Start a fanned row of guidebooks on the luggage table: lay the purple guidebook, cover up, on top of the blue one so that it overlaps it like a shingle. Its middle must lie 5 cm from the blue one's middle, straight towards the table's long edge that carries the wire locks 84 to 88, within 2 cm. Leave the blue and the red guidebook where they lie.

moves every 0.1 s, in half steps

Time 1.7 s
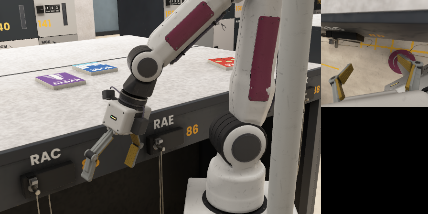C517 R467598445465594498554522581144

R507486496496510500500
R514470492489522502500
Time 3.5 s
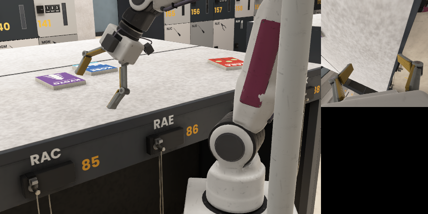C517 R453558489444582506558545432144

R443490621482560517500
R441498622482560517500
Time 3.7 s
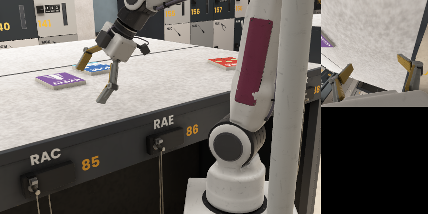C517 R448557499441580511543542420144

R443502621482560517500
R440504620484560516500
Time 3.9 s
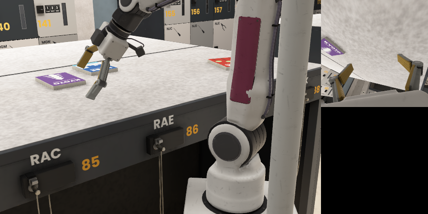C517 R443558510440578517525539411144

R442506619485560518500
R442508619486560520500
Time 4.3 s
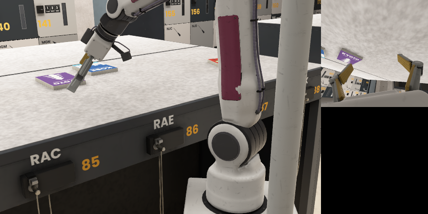C517 R433559532441575531487530405144

R442510619486558520500
R443510616487556521500
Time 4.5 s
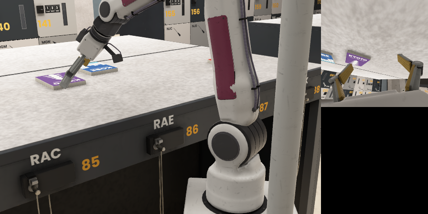C517 R428560542443573538469524408144

R443510616487556521500
R445510613489554520500
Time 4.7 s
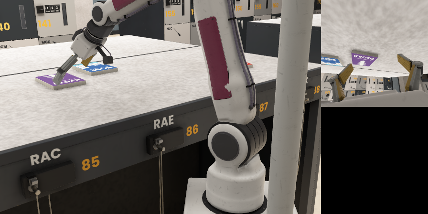C517 R423560553446571544452517414144

R446512610488554519500
R447512604489552518500
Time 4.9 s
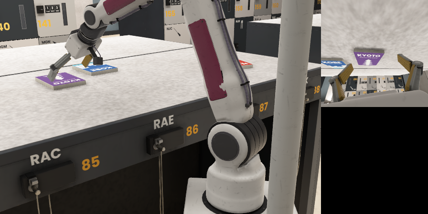C517 R419561562450571549438510422144

R451510595489548518500
R459508581493540516500
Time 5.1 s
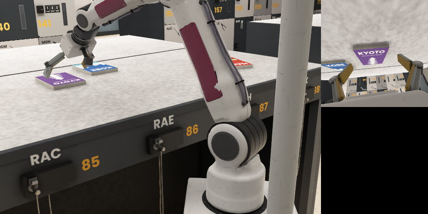C517 R415562571454570554427504432144

R470506559495528512500
R480504537499518505500
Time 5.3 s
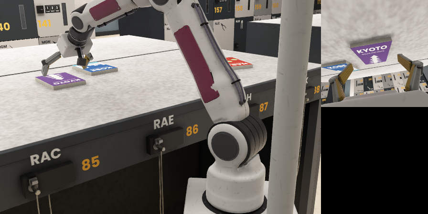C517 R412563576456570556422500438144

hold
R494500506501504502500
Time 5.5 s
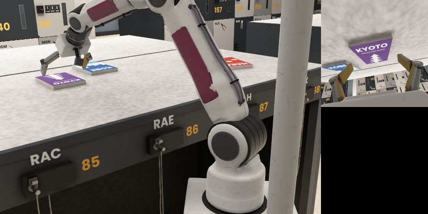C517 R412563577457570557420500440144

hold
hold
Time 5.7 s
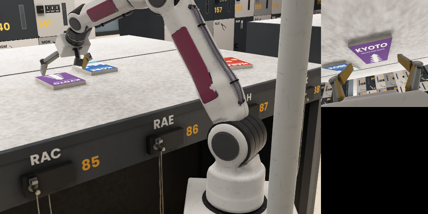C517 R411563578457569558420500440144

hold
R496506505
R492514509
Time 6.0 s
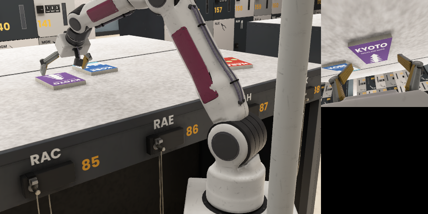C517 R411563578457569558420500440144

R484526521
R480532530
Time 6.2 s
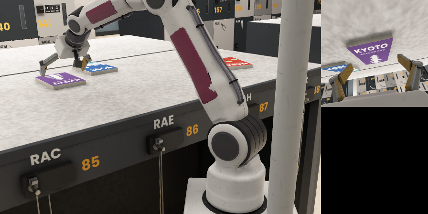C517 R410565579457569558420500440144

R476538535500502500500
R478536534
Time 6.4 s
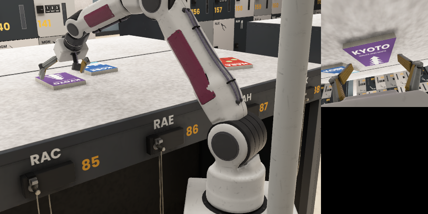C517 R408568582457570558420500441144

R481532527
R487524521
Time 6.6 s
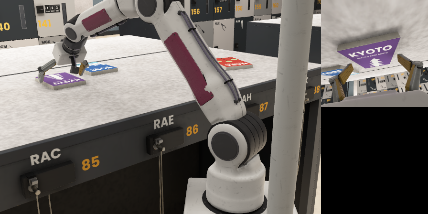C517 R406571585458570558419500441144

R491512512
hold
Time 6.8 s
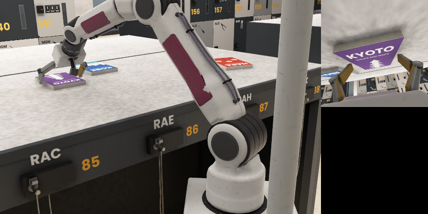C517 R405573586458570558419500441144

hold
R500500500500500500460
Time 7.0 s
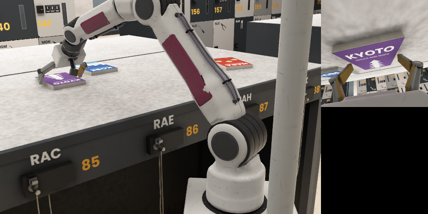C517 R405573586457569558419500441144

R500500500500500500460
R500500500500500500460
